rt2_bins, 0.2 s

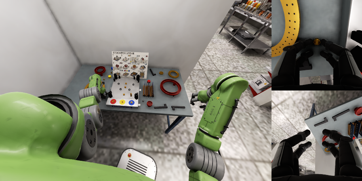R 528 -229 321, 28 -2 -96, 7 100 0, 30, tips 18 -23 146, 18 23 147, -18 23 147, -18 -23 146. L 500 552 15, 0 0 -100, 13 -99 0, 17, tips 18 16 146, 18 -17 146, -18 -17 146, -18 17 146. Base. Head 21 52. Camera 103 28 838, 57 22 -79, 36 -93 0

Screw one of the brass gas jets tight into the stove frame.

0 128 128 128 128 128 128 194 128 128 128 128 128 128 128 128 128 128 128 128 128 128 128 128 128 128 255 128 123 125 128 136 125 128 136 125 128 119 125 128 128 128 128 128
